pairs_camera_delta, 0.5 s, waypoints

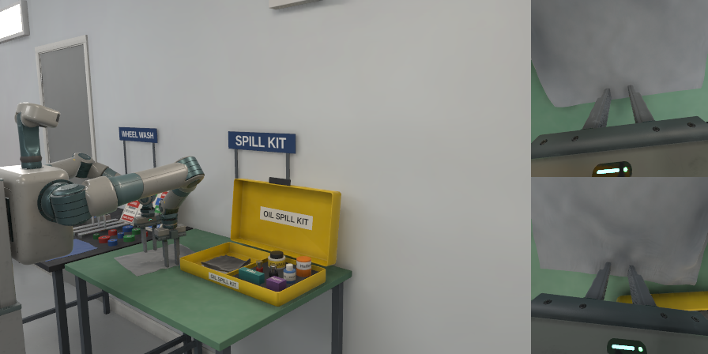R -415 382 1953, 2 99 16, 81 -11 58, 37. L -565 351 2156, 2 99 16, -81 11 -58, 38. Base. Camera 697, -1 -99 -16

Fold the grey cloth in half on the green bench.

R: position x=+1 y=+1 z=+0 rotation rx=-0.1 ry=+0.0 rz=+0.0 grip=-8 | L: position x=+0 y=+1 z=+0 grip=-9 | base forward=+0 left=+0 turn_left=+0.0
